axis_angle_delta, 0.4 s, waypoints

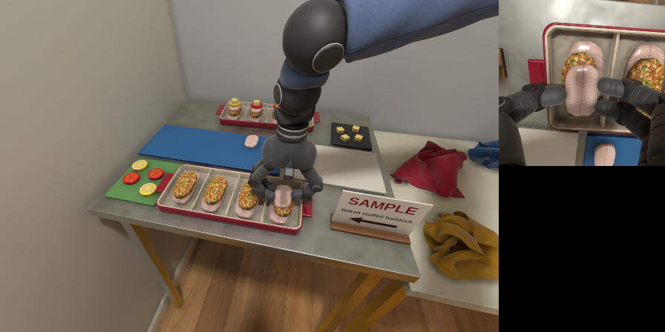R 508 -104 47, -1 0 -100, 24 97 0, 35, tips 0 -30 159, 15 27 160, -15 28 160. Base. Head -2 41. Camera 139 -8 476, 75 -3 -66, -4 -100 0

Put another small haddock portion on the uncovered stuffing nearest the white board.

position: 0.2 0.0 1.3; gripper: 4.3; thumb: 0.0 -0.3 0.0; index: 0.0 0.5 0.0; middle: 0.0 0.3 0.0
base: 0.0 0.0 0.0
